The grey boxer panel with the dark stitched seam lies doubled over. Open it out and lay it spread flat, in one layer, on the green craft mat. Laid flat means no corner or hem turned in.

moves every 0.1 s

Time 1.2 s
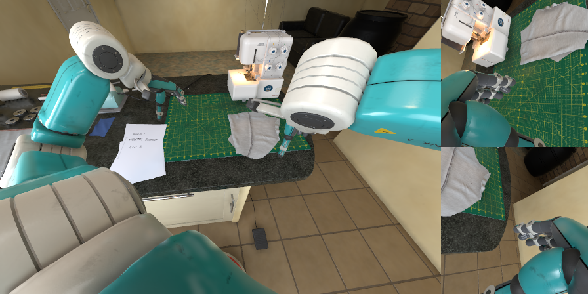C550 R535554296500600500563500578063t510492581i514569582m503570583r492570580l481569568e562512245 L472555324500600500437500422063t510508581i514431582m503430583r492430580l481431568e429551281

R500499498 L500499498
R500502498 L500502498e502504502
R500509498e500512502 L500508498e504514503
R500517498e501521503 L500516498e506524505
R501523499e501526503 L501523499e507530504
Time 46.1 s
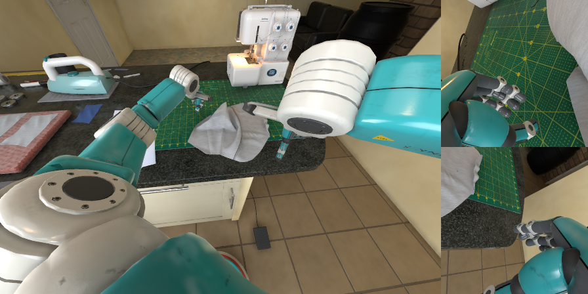C550 R534554294500600500563500578063t510492581i514569582m503570583r492570580l481569568e562514245 L482584365494600501478499402018t510483582i514455583m503455583r491455580l482454572e454554300

L521507485499514501500t501489497i500506498m500503499l500502500
L517509487499509500500t500499500i500502500m500501500
L512510490t501488496i499507498m500504499
L507510493t500504502i500498501m500500501
L503507496t500504501
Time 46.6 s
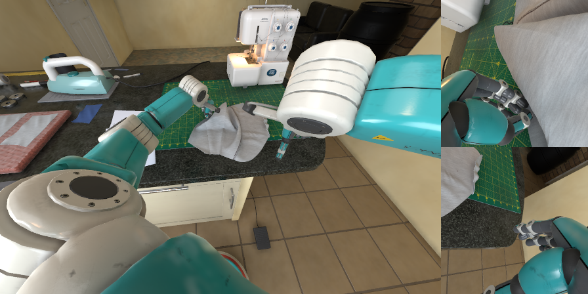C550 R533554294500600500563500578063t510492581i514569582m503570583r492570580l481569568e562514245 L490589360493600500463498407002t510473580i513463582m503460582r491459580l482457572e455556299

L499504499
L497502502501498500500
L493501506502495501500
L489500511503492501500
L486499515505490500500
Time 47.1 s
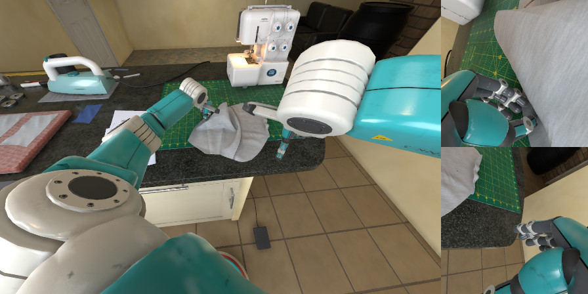C550 R533554295500600500563500578063t510492581i514569582m503570583r492570580l481569568e562514245 L488591363492600502469500405010t510479582i514461582m503459583r491459580l482457572e456557299

L485499516507488500500i500497500
L484499516508488500500
L483499515508488500500i500499500
L481499514508487500500
L480499513508487500500t499500500
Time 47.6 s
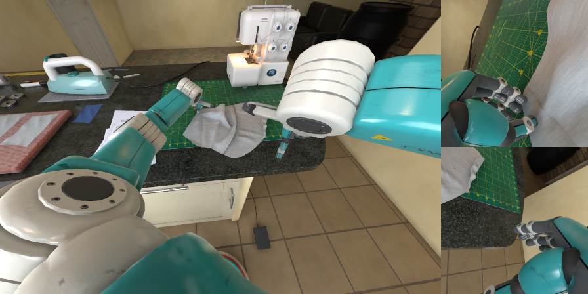C550 R533554295500600500563500578063t510492581i514569582m503570583r492570580l481569568e562514245 L479590373491599513491513401011t511479582i514458583m503459583r491459580l482457572e459556300

L478499511508488500500
L476499508507489501500
L475499505506490501500
L474499503505491501500t498501501
L474499501504492501500
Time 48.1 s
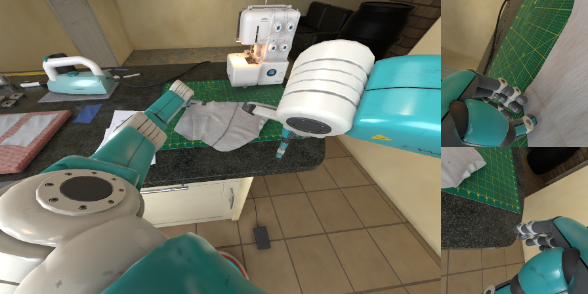C550 R533554295500600500563500578063t510492581i514569582m503570583r492570580l481569568e562514245 L467590378487597522510524403010t511478582i514459583m503459583r491459580l482457572e458556301

L473499499504493501500
L473499498504493500500
L473499497503493500500
L474499497503493501500t498503500
L477499497503493501500
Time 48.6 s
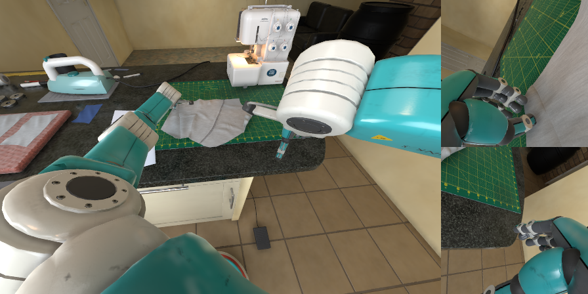C550 R533554295500600500563500578063t510492581i514569582m503570583r492570580l481569568e562514245 L453590379483595526522529407009t510478582i514459583m503459583r491459580l482457572e455555300

L486499497
hold
L499499497501500500500t499503501
hold
hold
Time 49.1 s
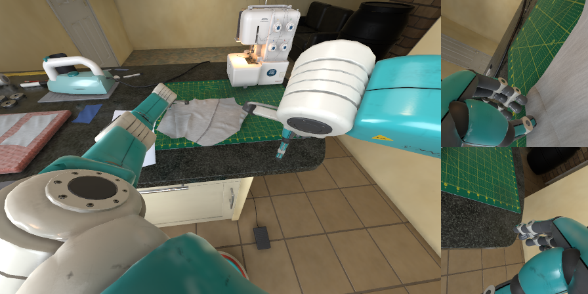C550 R533554295500600500563500578063t510492581i514569582m503570583r492570580l481569568e562514245 L449590379482594527525531408010t509479582i514459583m503459583r491459580l482457572e454555299

Lt500503500
L501499497t500505500i500498500m500498499r500498500l500498500
L504492497t500506500
L508482497500502500500
L516479496500505500500t500501500
L525483496501508500500t500498500
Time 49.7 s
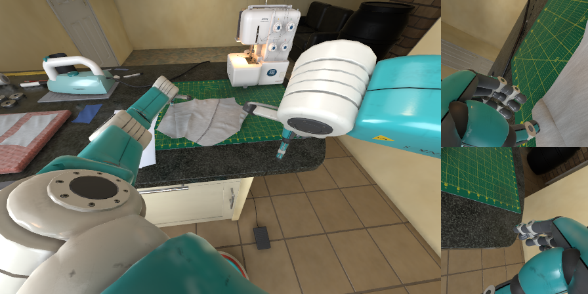C550 R534554294500600500563500578063t510492581i514569582m503570583r492570580l481569568e563514245 L454584379483594528521531407017t509484582i514457583m503457582r491457580l482455572e452554299

L533488496502510499500e502498502
L539492496502512499500
L544496495501514499500
L547500495502515498500
L546503494503515498500
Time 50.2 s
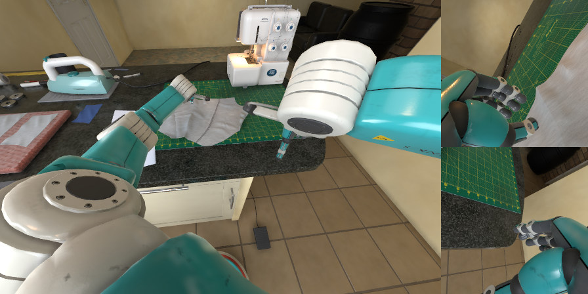C550 R534554294500600500563500578063t510492581i514569582m503570583r492570580l481569568e562514245 L474582378491594533501534406015t509482582i514457583m503457582r491457580l482455572e455555299

L543506493502514498500
L537509493502512498500
L531511494502509498500
L520512495501506499500
L509511496
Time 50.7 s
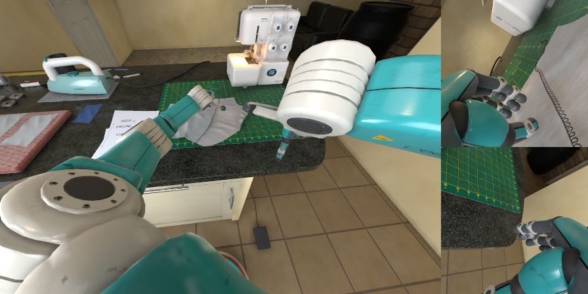C550 R533554294500600500563500578063t510492581i514569582m503570583r492570580l481569568e562514245 L492588376501593537484537408015t509482582i514457583m503457582r491457580l482455572e461559299

L502508498
L501504500
L500501504
L501500508501500500500t501500500
L501500510
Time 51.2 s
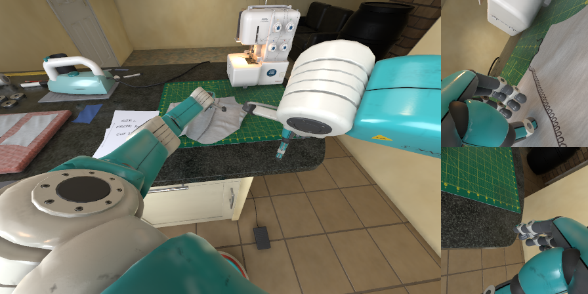C550 R533554295500600500563500578063t510492581i514569582m503570583r492570580l481569568e562514245 L493590380501593538484537409014t509480582i514457583m503457582r491457580l482455572e466558301

L501500510502500500500
L501499506
hold
hold
Lt501502501
hold
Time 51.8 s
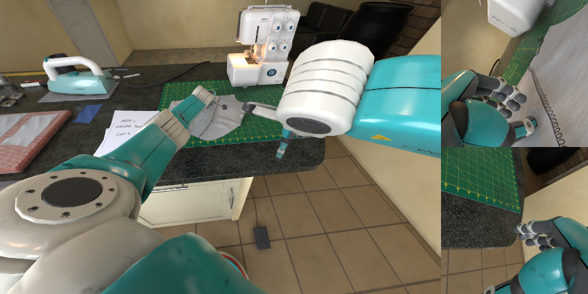C550 R533554295500600500563500578063t510492581i514569582m503570583r492570580l481569568e562514245 L493590383501592539484539409013t510480582i514457583m503457582r491457580l482455572e471556302

L500496496t501505501i500498500m500498501r500498500l500498500
L502488495t501506500
L506482493500501500500t500504500
L512483490498503500500t499500500m500499500
L518488488496506500500t499499500
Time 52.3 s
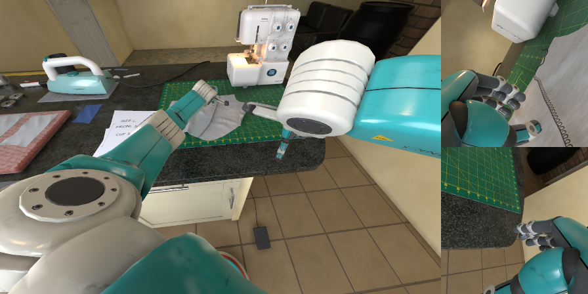C550 R533554294500600500563500578063t510492581i514569582m503570583r492570580l481569568e562514245 L495585381501592539483538409020t511485582i514455583m503455583r491455580l482453572e469556302

L522494486495508499500
L524498485494509499500
L525500485494510500500
L524500485494510500500
L523500486495509500500
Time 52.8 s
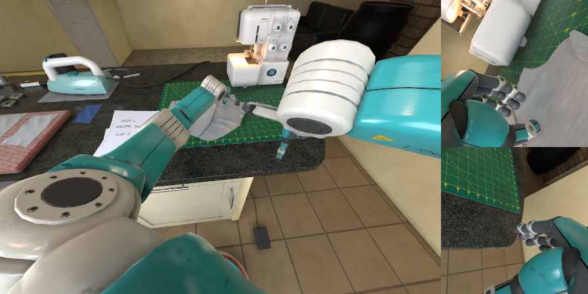C550 R533554294500600500563500578063t510492581i514569582m503570583r492570580l481569568e562514245 L509584374508596527467528410019t510484582i514455583m503455583r491455580l482453572e471555302

L518500488496507500500
L509500492
hold
hold
L504504495
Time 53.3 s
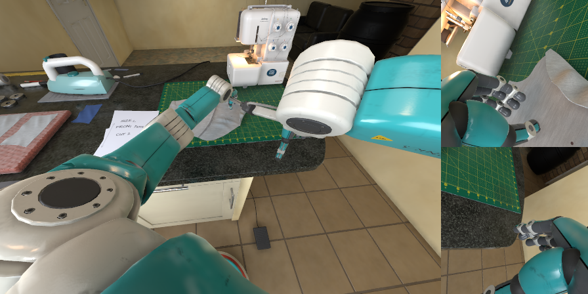C550 R533554294500600500563500578063t510492581i514569582m503570583r492570580l481569568e562514245 L514584372509597523462525411019t510484582i514455583m503455583r491455580l482453572e473555302

L509509493
L513510492
L515507491
L517503490
L517500489
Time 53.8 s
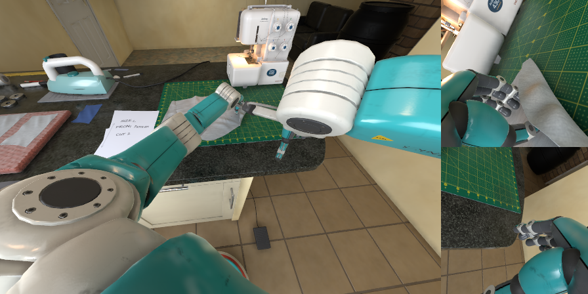C550 R533554294500600500563500578063t510492581i514569582m503570583r492570580l481569568e562514245 L520589369509597523462525411019t510484582i514455583m503455583r491455580l482453572e478557301

L518499489
L518499489
L518499489
L518498489
L517496489
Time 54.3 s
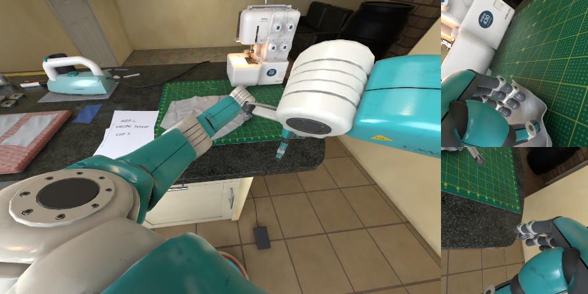C550 R533554294500600500563500578063t510492581i514569582m503570583r492570580l481569568e562514245 L530589365509597523462525411019t510484582i514455583m503455583r491455580l482453572e484557300

L516494489
L512489489
L508485490
L503489493
hold
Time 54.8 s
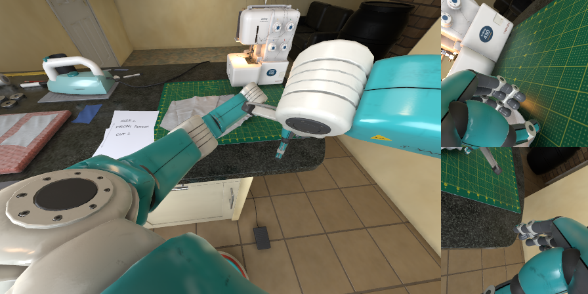C550 R533554294500600500563500578063t510492581i514569582m503570583r492570580l481569568e562514245 L536584361509597523462525411019t510484582i514455583m503455583r491455580l482453572e486557299

hold
hold
L495487496t500511500i500489500m500488500r500489500l500489500
L490474493t500522500i500478500m500480501r500479501l499480496e487494506
L482463491t500523499i500477499m500477500l499482496
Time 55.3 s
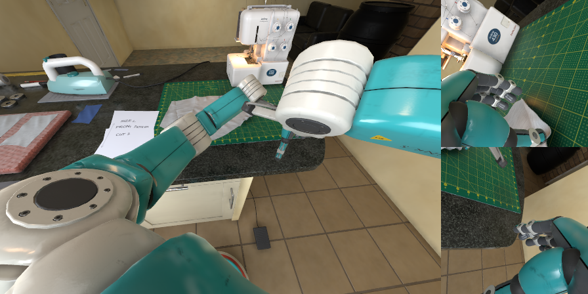C550 R533554294500600500563500578063t510492581i514569582m503570583r492570580l481569568e562514245 L533577360509597523462525411047t510497583i514440584m503441584r491441582l481440571e483556301

L476458489r500486499l500488496
L471458487500501500500r500492499l501495498
L467460485500502500500l501498499
L464464484499502500500
L462466483499502500500
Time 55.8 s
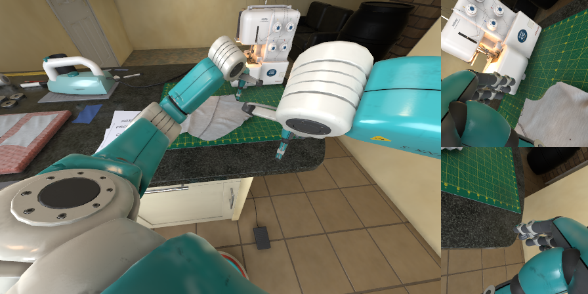C550 R533554294500600500563500578063t510492581i514569582m503570583r492570580l481569568e562514245 L517557354510597522460525412063t510508581i514430582m503430583r491430581l482432568e467552303

L461467483500502500500
L460468483
L460468483500501500500
L461468483500502500500
L461468483500502500500
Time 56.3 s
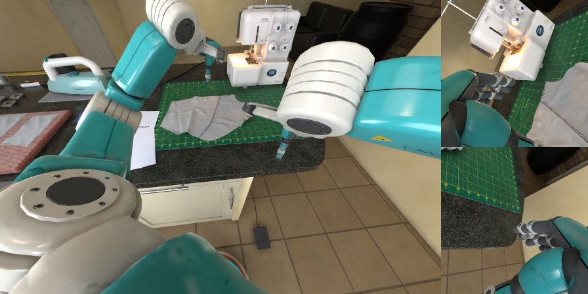C550 R533554295500600500563500578063t510492581i514569582m503570583r492570580l481569568e562514245 L496540346511597523457525413063t510508581i514430582m503430583r491430581l482432568e450545301

L462468483500502501500
L467473485
L475479488500501500500
L486488493
hold
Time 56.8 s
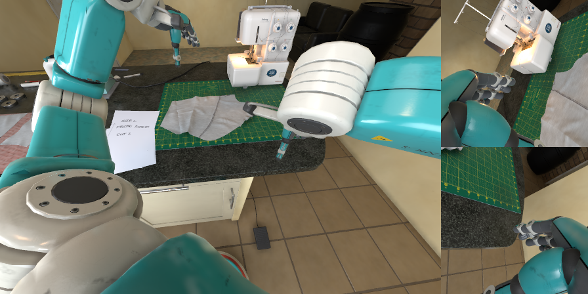C550 R534554295500600500563500578063t510492581i514569582m503570583r492570580l481569568e563514245 L483530341511597522455525414063t510508581i514430582m503430583r491430581l482432568e440538297

hold
hold
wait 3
L500501498
L500501499
hold
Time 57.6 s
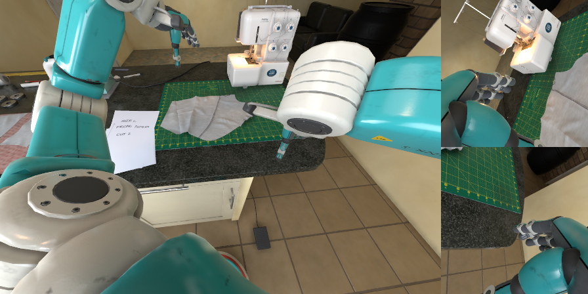C550 R534554295500600500563500578063t510492581i514569582m503570583r492570580l481569568e563514245 L483530341511597522455525414063t510508581i514430582m503430583r491430581l482432568e440538297

hold
hold
hold
hold
hold
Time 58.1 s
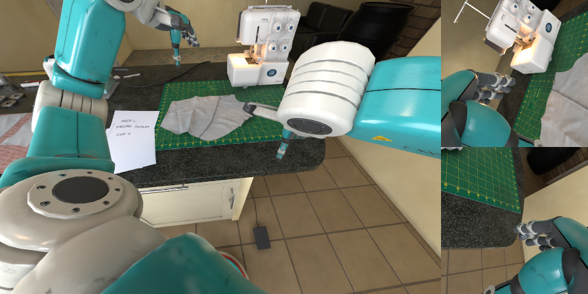C550 R534554295500600500563500578063t510492581i514569582m503570583r492570580l481569568e563514245 L483530341511597522455525414063t510508581i514430582m503430583r491430581l482432568e440538297

hold
hold
hold
hold
hold
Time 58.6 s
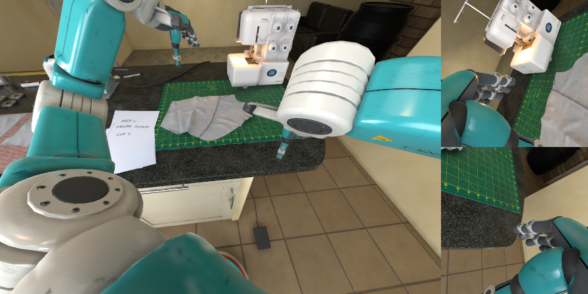C550 R534554295500600500563500578063t510492581i514569582m503570583r492570580l481569568e563514245 L483530341511597522455525414063t510508581i514430582m503430583r491430581l482432568e440538297

done
